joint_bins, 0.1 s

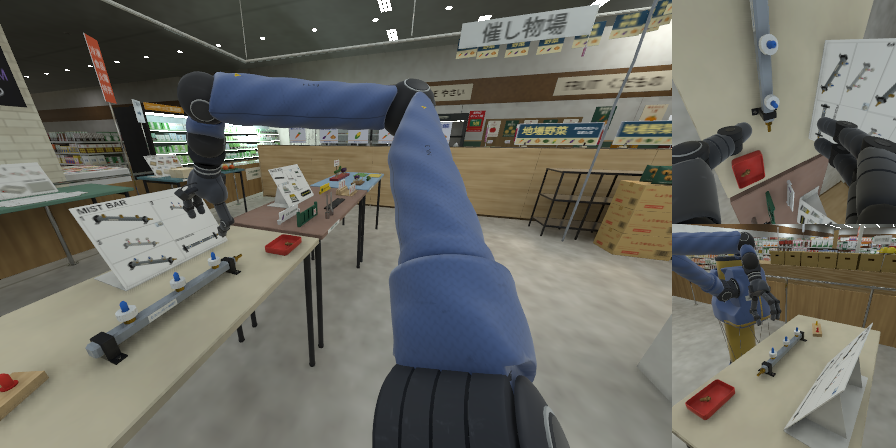R joints 149 50 -129 112 -75 8 137, 777 -398 236, 49 -11 -86, 87 16 47, 85, tips 0 -54 177, 15 53 178, -15 53 178. Torso joints 460. Camera 106 -84 466, 52 -78 -35, -83 -56 0

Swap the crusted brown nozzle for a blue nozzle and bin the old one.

done
